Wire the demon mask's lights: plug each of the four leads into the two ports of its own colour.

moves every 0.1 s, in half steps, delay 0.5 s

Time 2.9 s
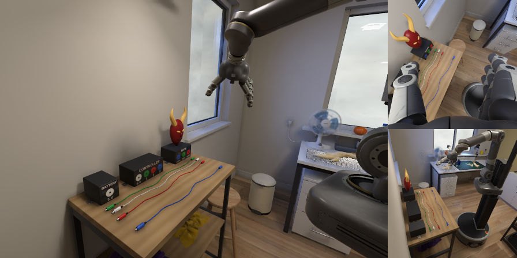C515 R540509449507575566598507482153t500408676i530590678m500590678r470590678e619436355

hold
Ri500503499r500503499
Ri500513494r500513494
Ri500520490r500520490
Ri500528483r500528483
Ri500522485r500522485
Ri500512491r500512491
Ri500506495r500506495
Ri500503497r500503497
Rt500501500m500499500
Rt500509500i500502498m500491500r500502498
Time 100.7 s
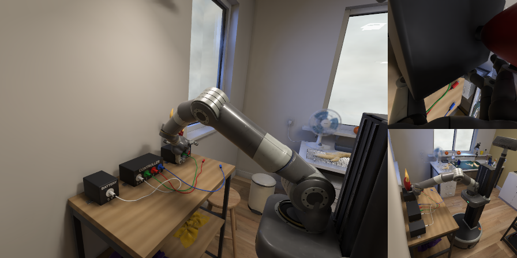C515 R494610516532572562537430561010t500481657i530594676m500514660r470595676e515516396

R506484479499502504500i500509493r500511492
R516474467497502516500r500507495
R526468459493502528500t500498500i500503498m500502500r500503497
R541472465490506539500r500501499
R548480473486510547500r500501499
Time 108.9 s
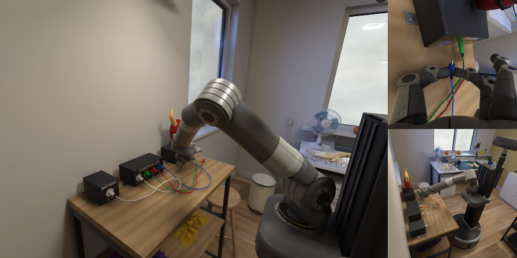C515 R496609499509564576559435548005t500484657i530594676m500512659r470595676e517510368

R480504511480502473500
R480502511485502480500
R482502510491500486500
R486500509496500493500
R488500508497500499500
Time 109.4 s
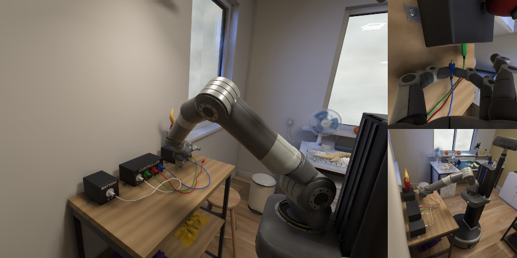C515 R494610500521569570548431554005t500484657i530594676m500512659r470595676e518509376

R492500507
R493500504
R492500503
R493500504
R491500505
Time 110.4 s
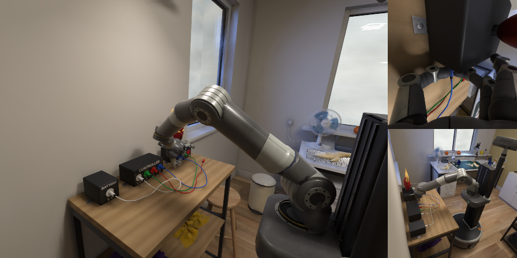C515 R488610504531572562539431561005t500484657i530594676m500512659r470595676e515514388

R485500507
R484500508
hold
R484500508
hold
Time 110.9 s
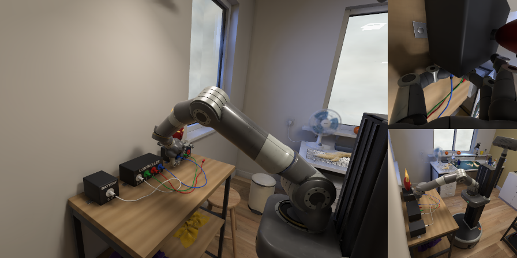C515 R486610505531572562539431561005t500484657i530594676m500512659r470595676e514515389

hold
R491500503
R498500501
R501500497
R501500497
R501500497
hold
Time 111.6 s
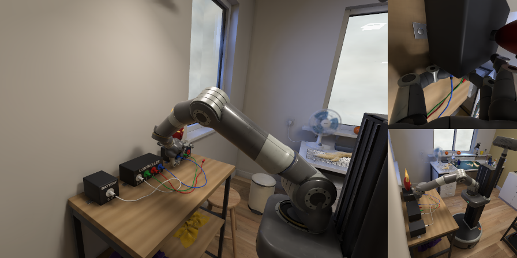C515 R486610505531572562539431561005t500484657i530594676m500512659r470595676e514516390

hold
R499500498t500509495m500484491
R497500499t500500499m500499500
Rt500498500m500501500
R500502500t500497500m500502500
Rt500496500m500502499
Rt500495500i500509496m500505499r500509496
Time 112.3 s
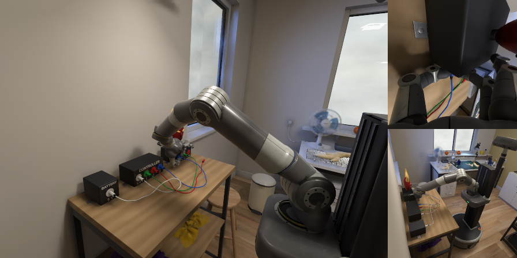C515 R486610504531572562539431561005t500484657i530594676m500512660r470595676e514515389

Rt500497501i500519490m500505500r500517491
Ri500520489r500517490
R502492493i500516489r500516489
R505484484499500503500i500511491r500514489
R511476475496502514500i500505496m500499500r500511492
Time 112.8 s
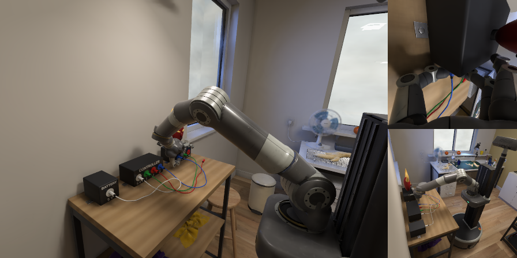C515 R486611504531572562539431561011t500481657i530594676m500515660r470595676e514515389

R520470472494506527500t500499500i500505496m500501500r500507494
R529470480492508539500t500498500m500502500
R531478492486510547500i500505496
R535488503484514552500i500505496r500505496
R537492511483518556500r500505496
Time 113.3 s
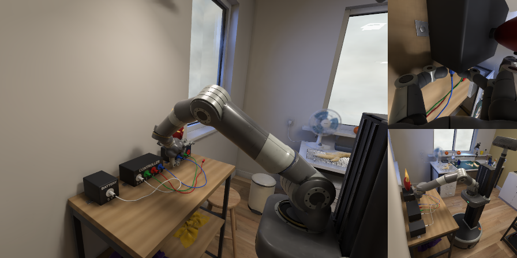C515 R487609502531572562539431561019t500478658i530616665m500520660r470617663e516513387

R537494515481522555500
R539494521481524551500e581466551
R542496524481530544500r500501499e565478541
R546496524479538539500e551486538
R549496528478544529500
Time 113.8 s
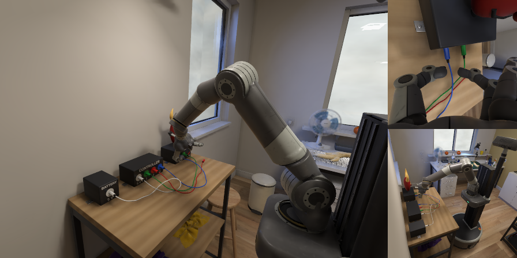C515 R494603498506584553566457561022t500476658i530622659m500522660r470620661e535494389

R548498528475546515500
R543500526473546503500
R538498525472546493500
R536500524474542486500
R530502521475538483500
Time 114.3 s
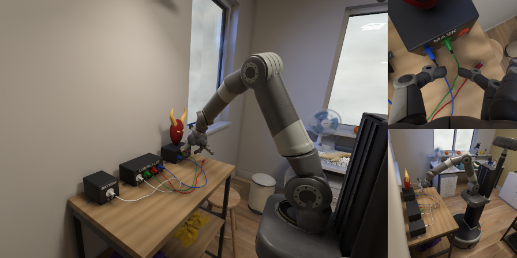C515 R504602503479589541591502542023t500476658i530624657m500522660r470624657e555486401

R525508519479532482500
R522514516482526483500
R516518509487518487500
R509522508492510490500
R503518503496506495500
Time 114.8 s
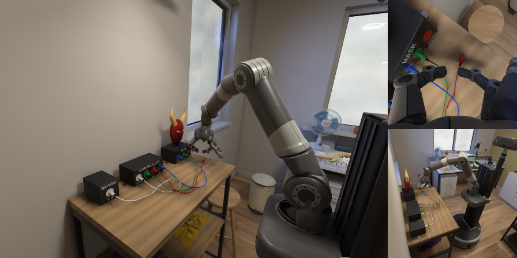C515 R516601510492596526600509497023t500476658i530625657m500522660r470625657e548491407

R503512501
R503504501500500500500
R500502500
hold
hold
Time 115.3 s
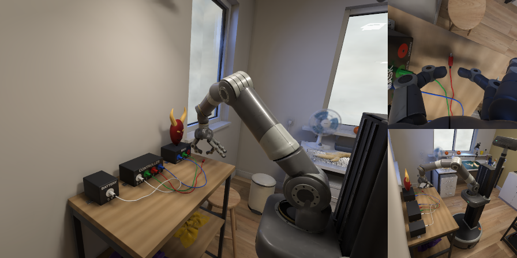C515 R522605513509599511596494474023t500476658i530625657m500522660r470625657e538502416

hold
R500506500
R500514500
R498524501
R498530501
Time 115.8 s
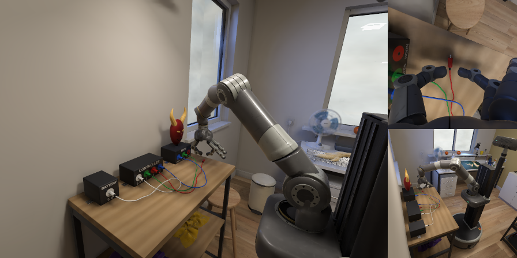C515 R522607514510599510596493473023t500476658i530625657m500522660r470625657e537504417

R500532500
R502532499
R502524499
R500516500t500504500m500496500
R500512500t500505500m500495500
R500510500m500495500
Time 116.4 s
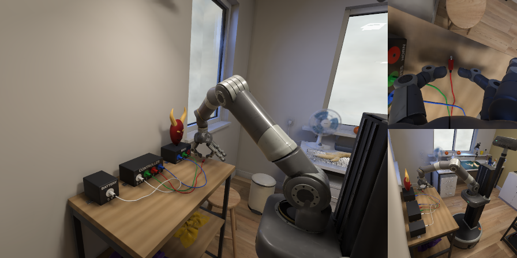C515 R522612514510599510596493473023t500476658i530625657m500522660r470625657e536505418

R500506500t500504500m500495500
Rt500503500m500495500
Rt500503500m500495500
R500502500t500499500m500499500
Rt500505496i500497503m500489493r500497502
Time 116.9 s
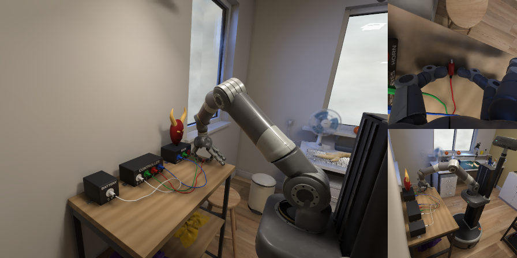C515 R522618514510599510596493473018t500479658i530625657m500519660r470625657e534508420

Rt500512492i500494506m500478485r500494505
Rt500518489i500493506m500471479r500493506
Ri500492506m500474481r500492506
Rt500518489i500492506m500472481r500492506
Ri500492506r500492506
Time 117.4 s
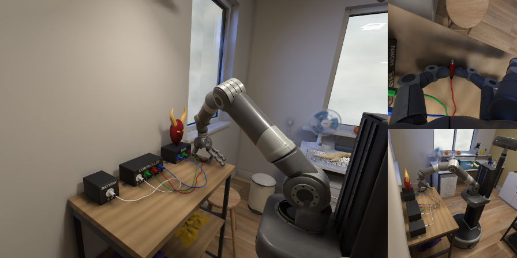C515 R522619514510599510596493473009t500482658i530625657m500514661r470625657e534508420

R500498500i500492505r500492505
R500494500t500518489i500492505r500492505
R500488500i500492505r500492505
R500480500503498501500i500492505r500492505
R500470500504496505500m500472480r500492505
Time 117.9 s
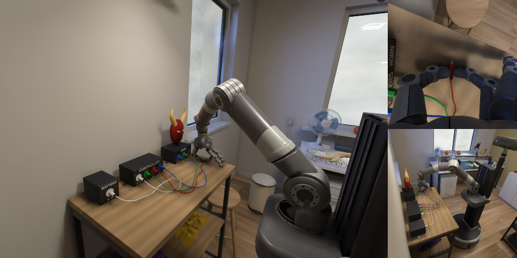C515 R522619514510599510596493473005t500484656i530615665m500512659r470615665e534508420

R499464498510488509500i500497502r500493504
R500462500515478512500
R499470498522470514500
R499482498527464516500i500501499r500498501
R497492499528458514500
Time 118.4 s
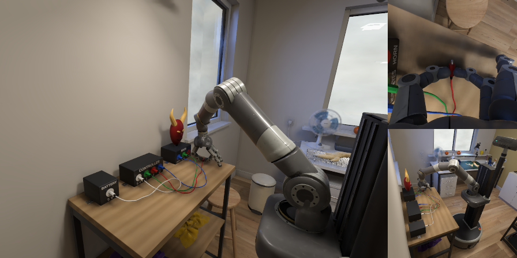C515 R522617514510599510596493474005t500484657i530603673m500512659r470605671e535507419

R496498501530454509500
R494500502526452502500i500498500r500499500
R496500501521450495500
R495500504515448493500i500496502r500499500
R493500504504448492500i500496502r500498501
